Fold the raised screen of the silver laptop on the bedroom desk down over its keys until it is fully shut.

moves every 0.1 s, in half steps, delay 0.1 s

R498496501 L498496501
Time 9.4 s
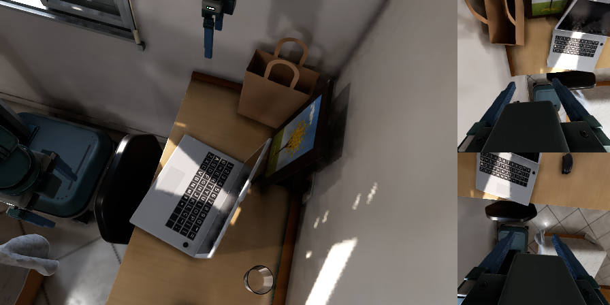C567 R436650286500600500474500403080e413587298 L505650386499600500474500403080e480587394

R514496502499500498500
R537496505497502495500
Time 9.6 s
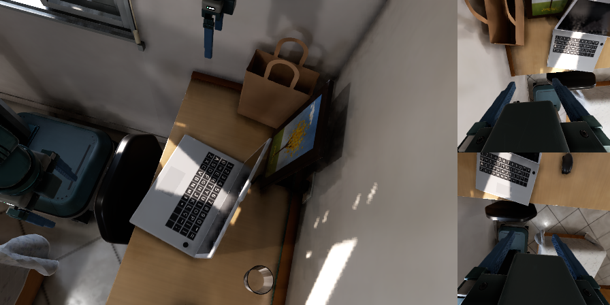C567 R436650286500600500474500403080e413587298 L505650386499600500474500403080e481587394

R568496508497504493500
R591496511498506490500
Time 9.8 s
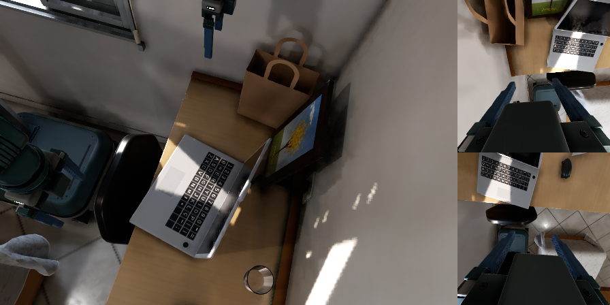C567 R441650286502600499473499404080e416587299 L505650386499600500474500403080e481587393

R606494511496506486500
R607494512496506486500
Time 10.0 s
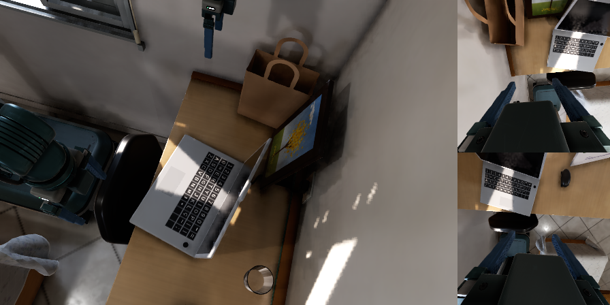C567 R452650287506600498471500404080e423587300 L505650386499600500474500403080e481587393

R606492511494506487500
R608492510494506487500
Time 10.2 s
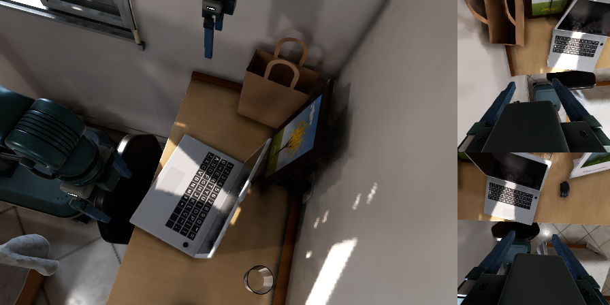C567 R464650288510599496469499405080e431587301 L505650386499600500474500403080e481587393

R606492511496506486500
R606490511496506486500
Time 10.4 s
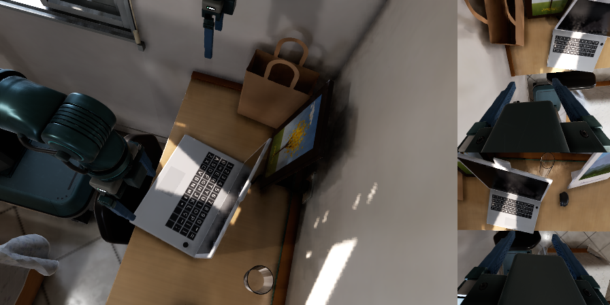C567 R475649289514599493467498406080e440587303 L505650386499600500474500403080e481587393

R605490509496506486500
R606488511496506486500
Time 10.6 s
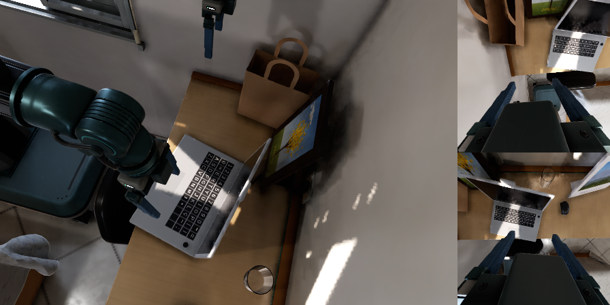C567 R484649290518598492465499406080e448587304 L505650386499600500474500403080e481587393

R605488509496506486500
R605486509494506487500
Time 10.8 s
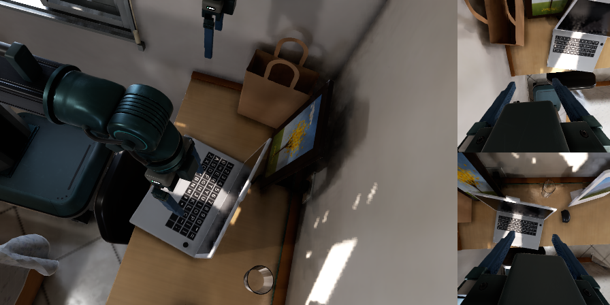C567 R498648291523597490462499407080e457587306 L505650386499600500474500403080e481587393

R605486509494506487500
R605486509496506486500
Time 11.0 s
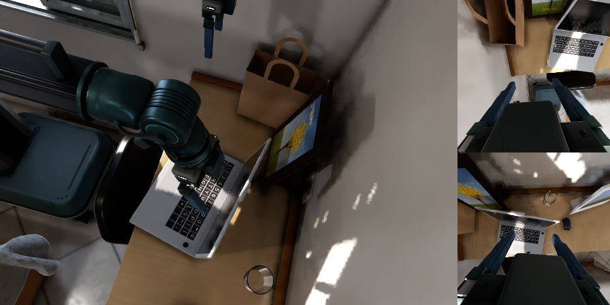C567 R510647292527595487460499408080e466587307 L505650386499600500474500403080e481587394

R603484510496506486500
R603484508496506486500
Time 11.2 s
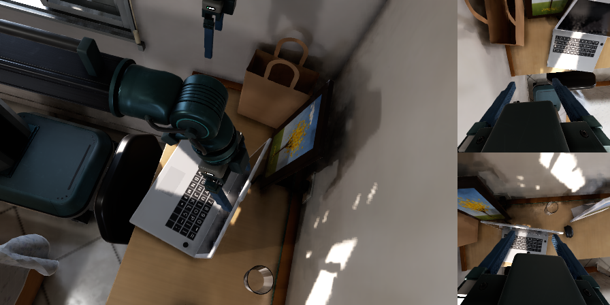C567 R521646293531594485458499409080e475587309 L505650386499600500474500403080e480587393

R587484506494504487500
R564486506496504491500
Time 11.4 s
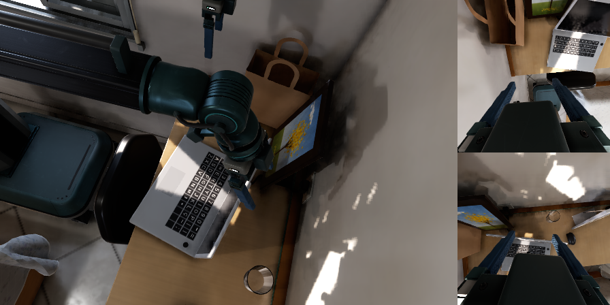C567 R532645294535592483456500410080e483587311 L505650386499600500474500403080e480587393

R535490504
R513492500
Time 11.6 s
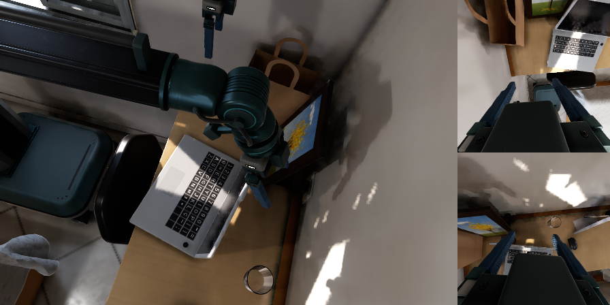C567 R538645294537591481455500411080e489587312 L505650386499600500474500403080e480587393

R500492500499500498500
hold
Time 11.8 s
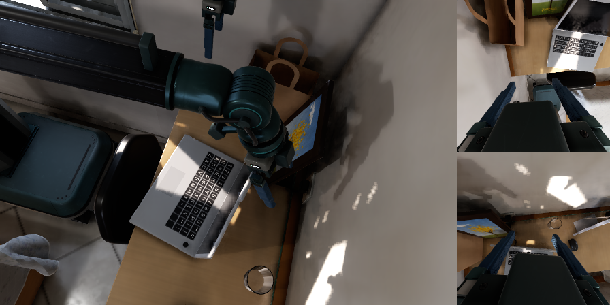C567 R539644294537591481455500411080e491587313 L505650386499600500474500403080e480587394

hold
R498498501 L498498501
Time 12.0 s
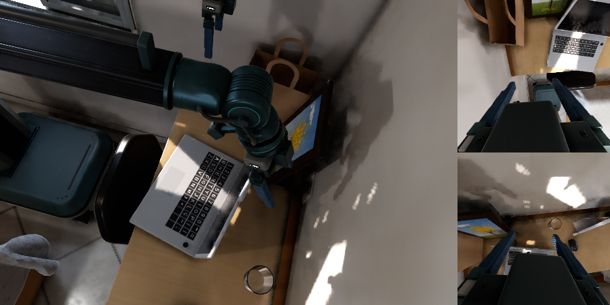C567 R539644294538591481455500411080e490587313 L505650386499600500474500403080e480587394

R498506501e503510497 L498506501e502510499
R497518499e501522497 L498518501e502522499
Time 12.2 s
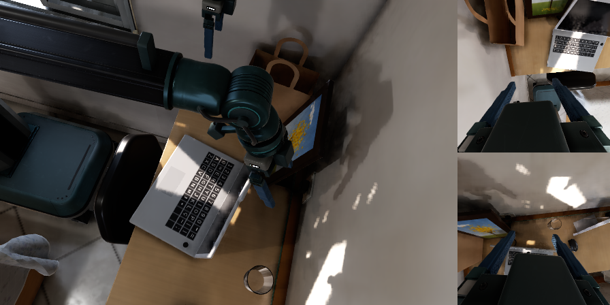C567 R539645294538591481455500411080e490587313 L505650386499600500474500403080e480587394

R497528499e501534497 L498530501e502534499
R498538501e504540498 L497538499e502540499
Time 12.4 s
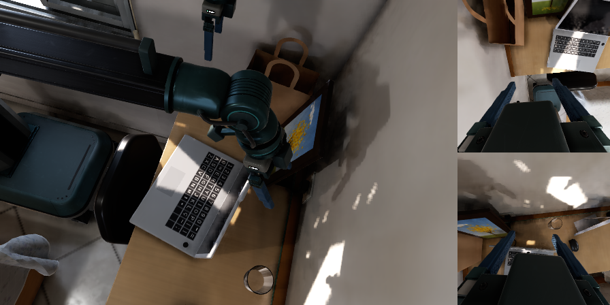C567 R539647294537591481455500411080e490589313 L505653386499600500474500403080e480589394

R498546501e507544497 L497546499e502544499
R498556501e511546495 L498556501e502546499
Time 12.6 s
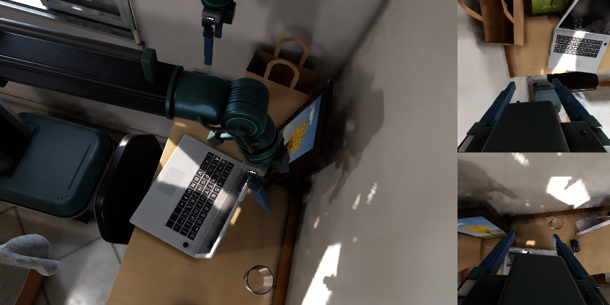C567 R539652294537591481455500411080e490594313 L505658386499600500474500403080e480594394

R497554499e508546494 L498556501e502546499
R498550501e504546498 L498554501e502546499
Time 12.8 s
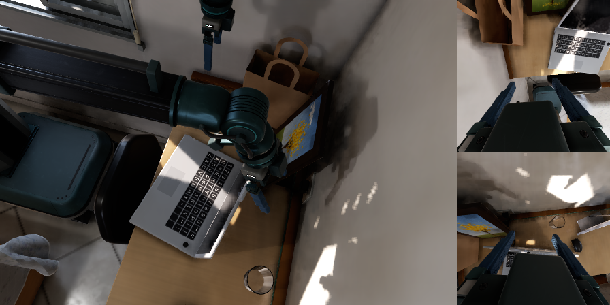C567 R539658294536591481455500411080e491599312 L505663386499600500474500403080e480599393

R496550502e502546499 L498556501e502546499
R498550501e504544498 L498554501e502544499
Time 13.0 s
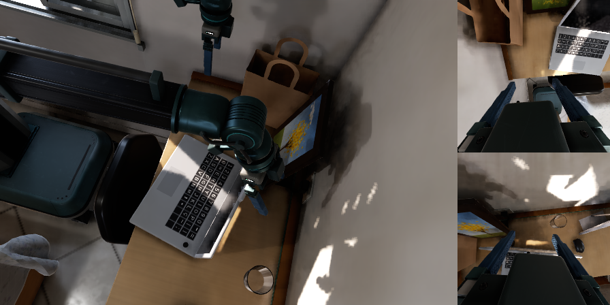C567 R539663294536591481455500411080e491604312 L505668386499600500474500403080e480604394

R498550501e504546498 L498554501e502546499
R497548499e501546497 L497554499e502546499
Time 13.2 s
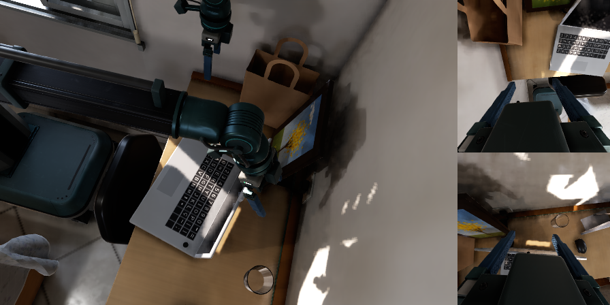C567 R539668294536591481455500411080e491609312 L505673386499600500474500403080e481609394

R497550499e504544498 L497554499e502544499
R498550501e504544498 L498554501e502544499
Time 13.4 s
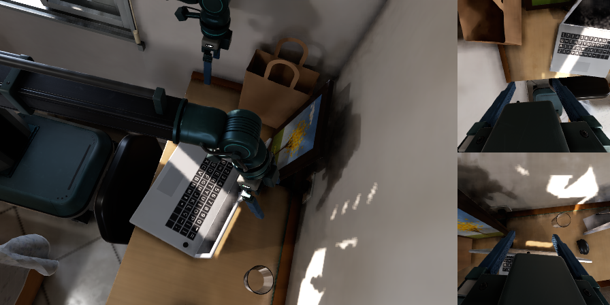C567 R539673294536591481455500411080e491614312 L505678386499600500474500403080e481614394

R498552501e505546497 L498556501e502546499
R498550501e504544498 L498554501e502544499
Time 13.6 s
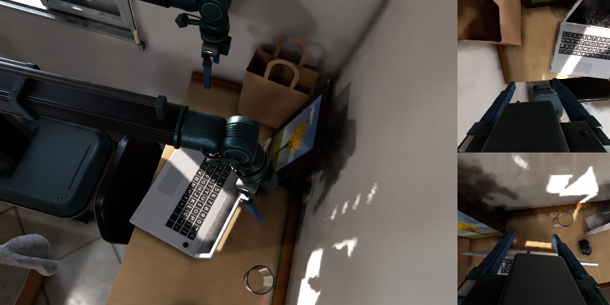C567 R539678294536591481455500411080e491619312 L505683386499600500474500403080e480619393

R498548501e504544498 L498554501e502544499
R498548501e504544498 L498554501e502544499
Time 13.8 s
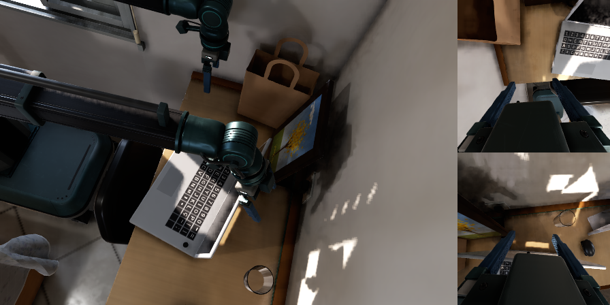C567 R539681294536591481455500411080e491624312 L505687386499600500474500403080e481624394

R498550501e504544498 L498554501e502544499
R498548501e504546498 L498552501e502546499
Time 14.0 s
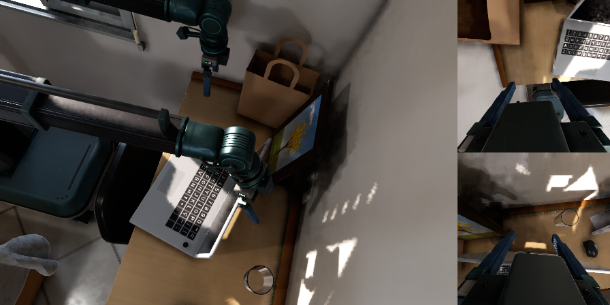C567 R539688294536591481455500411080e491629312 L505693386499600500474500403080e481629394

R498542501e498544501 L497546499e502544499
R498532501e495540503 L497536499e502540499
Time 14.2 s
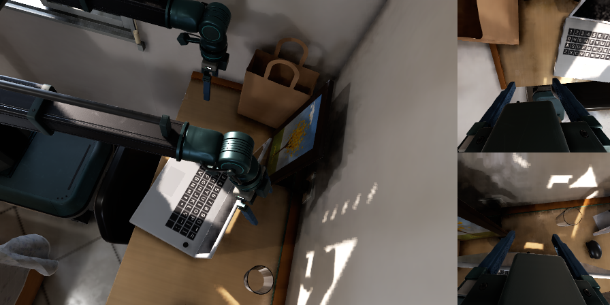C567 R539691294536591481455500411080e491634312 L505697386499600500474500403080e481634394

R498518501e497526499 L498522501e502526499
R498504501
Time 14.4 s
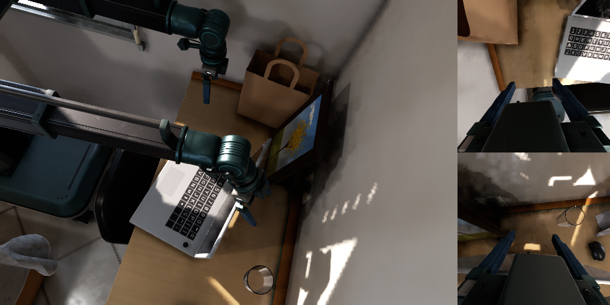C567 R539696294538591481455500411080e491638313 L505702386499600500474500403080e480638393

hold
hold
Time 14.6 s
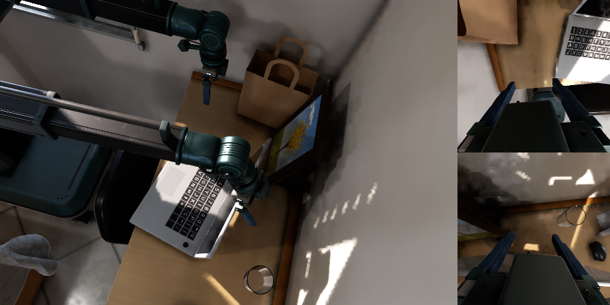C567 R539697294537591481455500411080e490640313 L505703386499600500474500403080e481640394

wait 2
R484494508499500498500
R467492515500500496500
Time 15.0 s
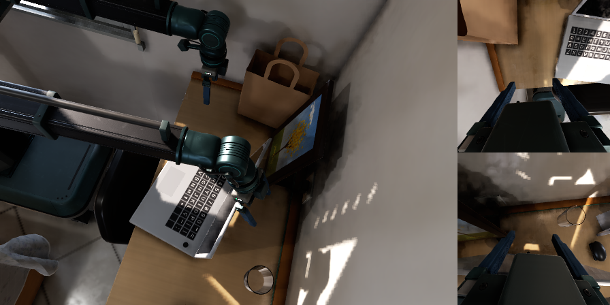C567 R539697294537591481455500411080e491639313 L505702386499600500474500403080e481639394

R449488523498500492500
R439486530496500491500
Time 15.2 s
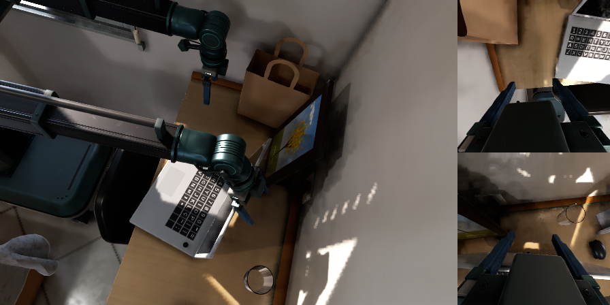C567 R536696296538590481455500411080e487639314 L505702386499600500474500403080e481639394

R432488534
R432490534497500495500
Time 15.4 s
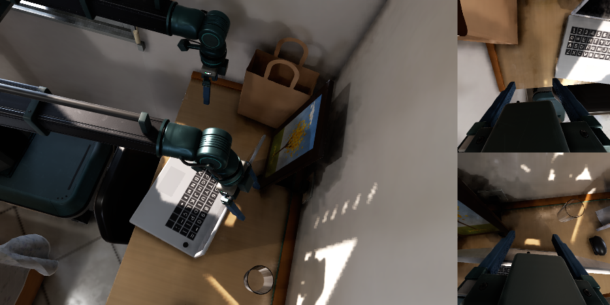C567 R532696298541589480455501411080e479639318 L505702386499600500474500403080e481639394

R430492534
R430494534
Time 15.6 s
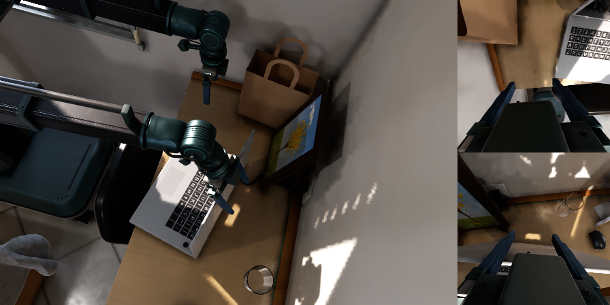C567 R524695302543588479454501411080e471639321 L505703386499600500474500403080e481639394

R432496534
R433496535
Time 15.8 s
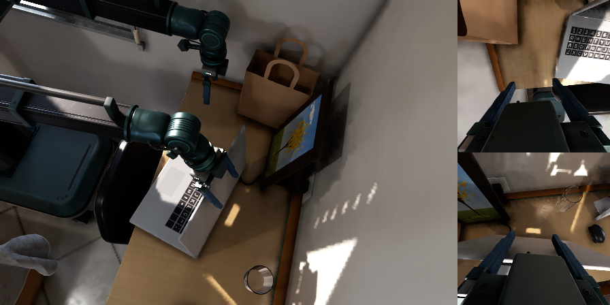C567 R516695306543588478454501411080e464639325 L505702386499600500474500403080e481639394

R431496536
R432496534
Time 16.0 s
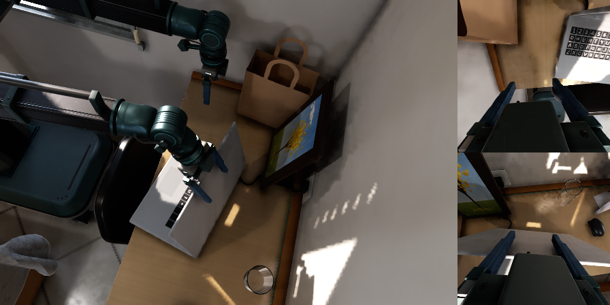C567 R509695309543588478454501411080e457639328 L505702386499600500474500403080e481639394

R432498534501500502500
R434498533
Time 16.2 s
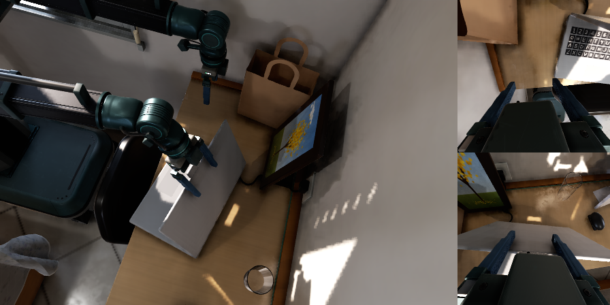C567 R502695313543588478454501411080e450639331 L505702386499600500474500403080e481639394

R443498529
R455496521
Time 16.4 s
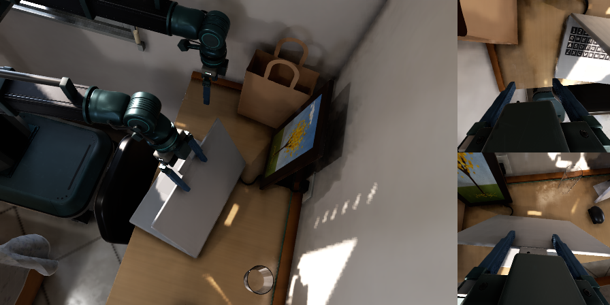C567 R496695316543588479454501411080e443639334 L505702386499600500474500403080e481639394

R475498512
R491498504
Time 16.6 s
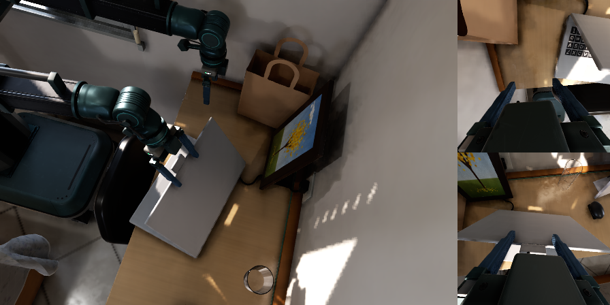C567 R491695319542588479454501411080e438639336 L505702386499600500474500403080e481639394

hold
hold
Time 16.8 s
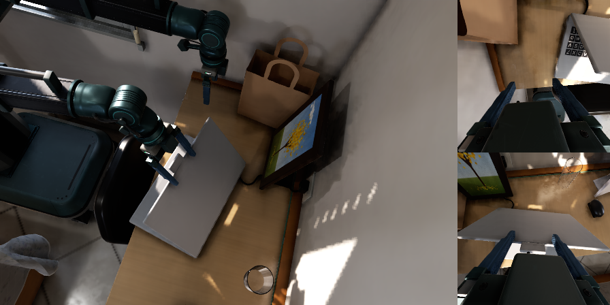C567 R490695319542588479454501411080e437640337 L505703386499600500474500403080e481640394

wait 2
R498500501 L497498499
R498508501e503510501 L497506499e500510500
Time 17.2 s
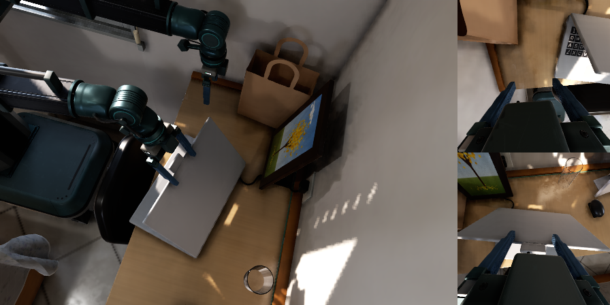C567 R490695319542588479454501411080e438640337 L505703386499600500474500403080e481640394

R498520501e503524501 L498520501e500524500
R497534499e502536499 L498534501e500536500
